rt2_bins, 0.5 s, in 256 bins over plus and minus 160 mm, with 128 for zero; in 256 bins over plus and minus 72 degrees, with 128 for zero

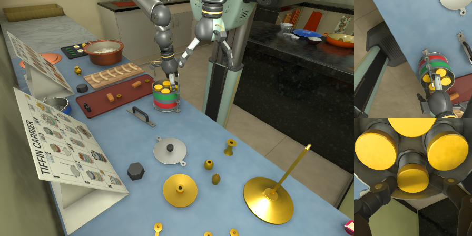R 400 32 975, -13 11 -99, -64 -77 0, 38, tips 0 -29 145, 23 90 139, 0 27 147, -23 90 138. L 449 245 1181, -1 0 -100, 83 -56 0, 126, tips 0 85 139, 23 -84 140, 0 -84 140, -23 -84 140. Base. Camera 937 600 1456, -53 -53 -67, -72 69 2

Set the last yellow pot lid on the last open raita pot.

0 128 128 128 128 128 128 175 128 125 128 128 128 128 128 133 129 128 128 128 128 128 128 128 128 128 0 128 128 128 128 128 128 128 128 128 128 128 128 128 128 128
